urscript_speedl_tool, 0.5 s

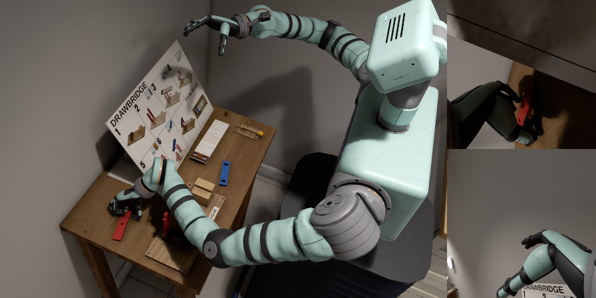R 1 591 822, -41 18 -90, -88 -35 33, 81, tips 13 -10 103, 18 89 104, 3 90 105. L -206 1037 559, -9 86 -49, 98 0 -18, 23, tips 14 -15 91, 14 -64 91, 5 -37 62. Base. Camera 1842, 6 78 63, 100 -8 0

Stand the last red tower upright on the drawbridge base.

speedl(in_tool([0.000, 0.000, 0.000, 0.00, 0.00, 0.00]), a=5) # right
rq_move(0) # right
set_thumb([0.000, 0.000, 0.000]) # right
set_index([0.000, 0.000, 0.000]) # right
set_middle([0.000, 0.000, 0.000]) # right
speedl(in_tool([0.006, 0.001, 0.007, -0.01, 0.01, 0.01]), a=5) # left
rq_move(205) # left
set_thumb([0.001, -0.010, 0.000]) # left
set_index([0.000, 0.010, 0.002]) # left
set_middle([0.000, 0.000, 0.000]) # left
set_base([0.000, 0.000, 0.000])
